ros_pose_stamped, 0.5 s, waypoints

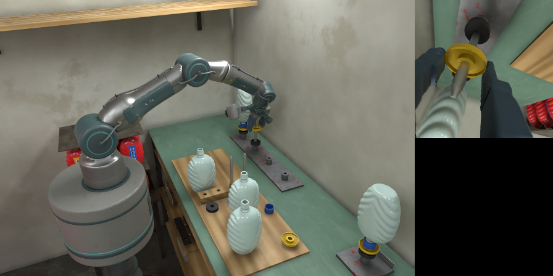R 736 204 147, -3 45 -89, -99 -11 -2, 57. Base. Camera 66 -1010 867, 30 82 -49, 93 -37 -5
pose: {position: {x: 0.7359, y: 0.2035, z: 0.1465}, orientation: {x: -0.725, y: 0.649, z: 0.165, w: 0.160}}
gripper: {position: 0.0566}
base: {forward: 0.0000, left: 0.0000, turn_left: 0.000}

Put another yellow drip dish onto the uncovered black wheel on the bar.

pose: {position: {x: 0.7363, y: 0.2025, z: 0.0867}, orientation: {x: -0.724, y: 0.651, z: 0.168, w: 0.154}}
gripper: {position: 0.0470}
base: {forward: 0.0001, left: 0.0000, turn_left: 0.000}
